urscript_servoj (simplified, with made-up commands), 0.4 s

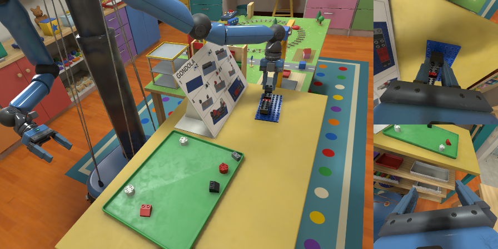R joints -1 -15 108 55 -72 81, 417 -39 84, 33 78 -53, 92 -15 35, 94. L joints 99 46 37 14 -90 -118, 47 788 67, 25 -8 -96, 31 95 0, 31. Torso joints 679. Base. Camera 1035 551 709, -76 -12 -64, -6 99 -12
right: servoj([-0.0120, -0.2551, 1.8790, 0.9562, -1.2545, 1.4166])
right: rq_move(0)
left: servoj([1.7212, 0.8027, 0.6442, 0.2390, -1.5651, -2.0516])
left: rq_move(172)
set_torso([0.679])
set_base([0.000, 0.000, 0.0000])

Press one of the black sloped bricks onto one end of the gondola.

right: servoj([-0.0131, -0.2552, 1.8793, 0.9556, -1.2537, 1.4174])
left: servoj([1.7209, 0.8046, 0.6335, 0.2386, -1.5567, -2.0529])
left: rq_move(137)
set_base([0.000, 0.000, -0.0004])
